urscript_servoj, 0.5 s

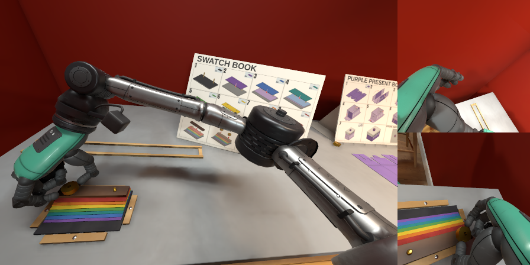R joints 112 10 -81 81 118 -77 -54, 473 132 25, 0 -1 -100, -55 83 -1, 16, tips 17 25 106, 17 69 108, 6 44 74, -10 40 66, -22 39 60. L joints 123 126 -8 129 124 -95 111, 238 329 386, 80 -48 -36, -48 -87 10, 96, tips 15 12 123, 21 -106 124, 4 -106 125, -13 -107 122, -28 -104 102. Torso joints 76. Base. Head -20 14. Camera 258 -32 306, 75 -33 -57, -32 -94 13
servoj([1.9560, 0.1724, -1.4099, 1.4129, 2.0521, -1.3376, -0.9365]) # right
rq_move(212) # right
set_thumb([0.017, 0.025, 0.106]) # right
set_index([0.017, 0.069, 0.108]) # right
set_middle([0.006, 0.044, 0.074]) # right
set_ring([-0.010, 0.040, 0.066]) # right
set_little([-0.022, 0.039, 0.060]) # right
servoj([2.1469, 2.2003, -0.1323, 2.2473, 2.1692, -1.6543, 1.9323]) # left
rq_move(0) # left
set_thumb([0.015, 0.012, 0.123]) # left
set_index([0.021, -0.106, 0.124]) # left
set_middle([0.004, -0.106, 0.125]) # left
set_ring([-0.013, -0.107, 0.122]) # left
set_little([-0.028, -0.104, 0.102]) # left
set_torso([0.076])
set_base([0.000, 0.000, 0.0000])
set_head([-0.3504, 0.2502])

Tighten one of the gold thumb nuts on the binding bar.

servoj([2.0754, -0.2510, -1.5654, 0.8226, 2.2445, -1.9438, -1.9893]) # right
rq_move(231) # right
set_thumb([0.017, 0.030, 0.106]) # right
set_index([0.017, 0.064, 0.108]) # right
set_little([-0.021, 0.039, 0.059]) # right
servoj([2.1496, 2.1991, -0.1356, 2.2491, 2.1684, -1.6541, 1.9328]) # left
set_base([0.000, 0.000, 0.0004])
set_head([-0.3475, 0.2497])
